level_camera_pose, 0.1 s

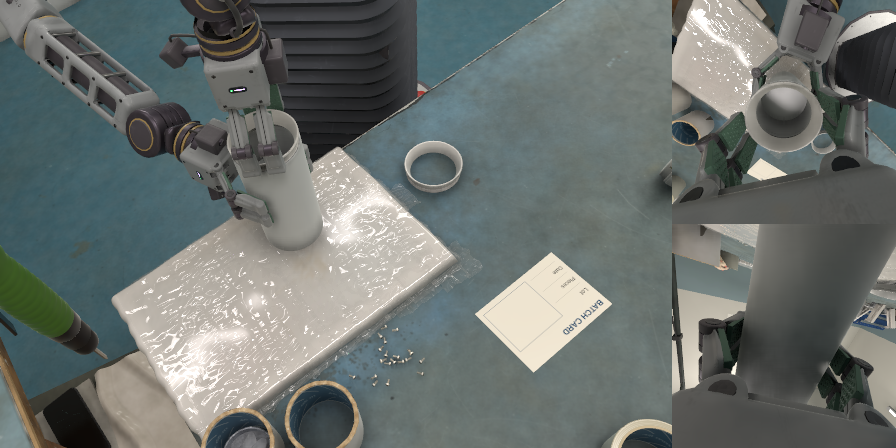R -149 630 473, 85 -1 -53, 53 -1 85, 89. L -155 533 477, -1 100 0, -7 0 100, 88. Camera 742, -10 84 54, 99 12 0
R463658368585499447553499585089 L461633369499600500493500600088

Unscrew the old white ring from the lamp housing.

R463657368585499447553499585079 L461633369499600500492500600080
